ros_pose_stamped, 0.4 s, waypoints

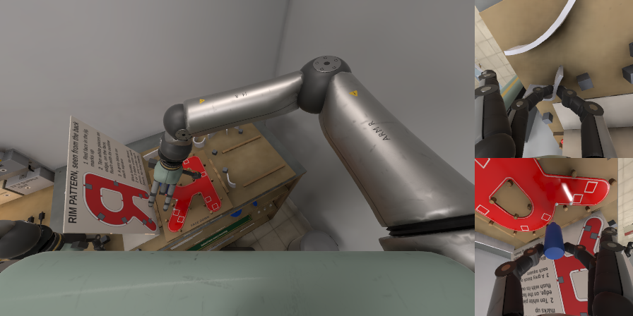R 377 256 156, -1 44 -90, -100 0 2, 28, tips 0 -24 144, 23 84 143, 0 23 146, -23 77 145. L 169 463 47, -6 -15 -99, 99 13 -8, 1, tips 0 12 145, 23 -92 138, 0 -7 146, -23 -92 138. Base. Head 0 55. Camera 126 4 673, 57 0 -82, 0 -100 0
right_pose: {position: {x: 0.3770, y: 0.2562, z: 0.1556}, orientation: {x: -0.686, y: 0.691, z: 0.165, w: 0.155}}
right_gripper: {position: 0.0284}
right_thumb: {thumb_x: 0.0000, thumb_y: -0.0235, thumb_z: 0.1444}
right_index: {index_x: 0.0230, index_y: 0.0837, index_z: 0.1433}
right_middle: {middle_x: 0.0000, middle_y: 0.0226, middle_z: 0.1463}
right_ring: {ring_x: -0.0230, ring_y: 0.0770, ring_z: 0.1448}
left_pose: {position: {x: 0.1685, y: 0.4629, z: 0.0465}, orientation: {x: 0.654, y: 0.752, z: -0.076, w: 0.025}}
left_gripper: {position: 0.0005}
left_thumb: {thumb_x: 0.0000, thumb_y: 0.0116, thumb_z: 0.1446}
left_index: {index_x: 0.0230, index_y: -0.0923, index_z: 0.1377}
left_middle: {middle_x: 0.0000, middle_y: -0.0066, middle_z: 0.1463}
left_ring: {ring_x: -0.0230, ring_y: -0.0925, ring_z: 0.1376}
base: {forward: 0.0000, left: 0.0000, turn_left: 0.000}
head: {pan: 0.001, tilt: 0.961}

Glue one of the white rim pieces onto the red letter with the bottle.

right_pose: {position: {x: 0.3778, y: 0.2566, z: 0.1461}, orientation: {x: -0.686, y: 0.691, z: 0.165, w: 0.155}}
right_gripper: {position: 0.0136}
right_thumb: {thumb_x: 0.0000, thumb_y: -0.0155, thumb_z: 0.1418}
right_index: {index_x: 0.0230, index_y: 0.0884, index_z: 0.1395}
right_middle: {middle_x: 0.0000, middle_y: 0.0093, middle_z: 0.1415}
right_ring: {ring_x: -0.0230, ring_y: 0.0771, ring_z: 0.1448}
left_pose: {position: {x: 0.1687, y: 0.4633, z: 0.0817}, orientation: {x: 0.654, y: 0.752, z: -0.076, w: 0.025}}
left_gripper: {position: 0.0000}
left_thumb: {thumb_x: 0.0000, thumb_y: 0.0058, thumb_z: 0.1426}
left_index: {index_x: 0.0230, index_y: -0.0846, index_z: 0.1424}
left_middle: {middle_x: 0.0000, middle_y: 0.0027, middle_z: 0.1420}
left_ring: {ring_x: -0.0230, ring_y: -0.0902, ring_z: 0.1397}
